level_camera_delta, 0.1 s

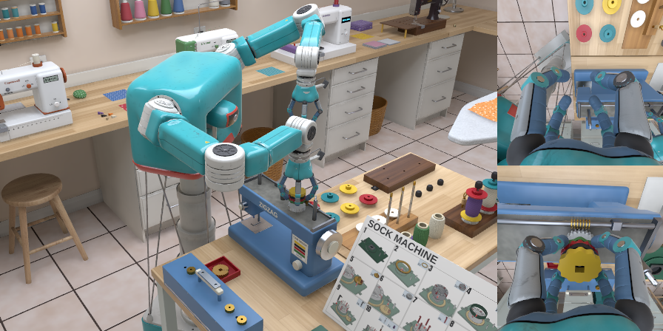R 141 807 1264, 1 100 0, -10 0 -100, 45, tips 0 -29 123, 28 0 123, 0 29 123, -31 0 123. L 182 695 1557, 1 100 0, 99 -1 -14, 41, tips 0 27 123, 28 0 124, 0 -27 123, -28 0 123. Base. Camera 1058, 0 49 87, 100 0 0

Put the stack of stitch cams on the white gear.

R500513500500500500485t500507498i492499497m498491497r511499497 L500500500500500500501t500501500i500500500m500500500r500500500 B500500500
